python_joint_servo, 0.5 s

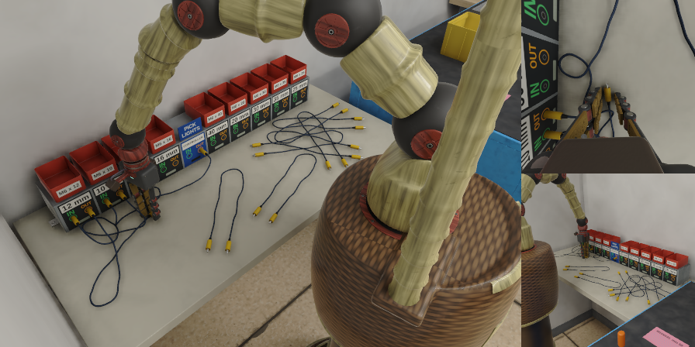R joints -12 48 33 67 0 31 102, 670 134 21, 0 0 -100, -100 1 0, 26. Torso joints 422. Base. Camera -44 602 883, 43 -60 -68, -82 -57 -2
arm.servo_j([-0.205, 0.844, 0.583, 1.162, 0.001, 0.548, 1.786])
arm.gripper.move(0.026)
torso.move(0.422)
base.move(0.000, 0.000, 0.000)

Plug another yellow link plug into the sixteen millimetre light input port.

arm.servo_j([-0.205, 0.845, 0.582, 1.161, 0.000, 0.550, 1.788])
arm.gripper.move(0.000)
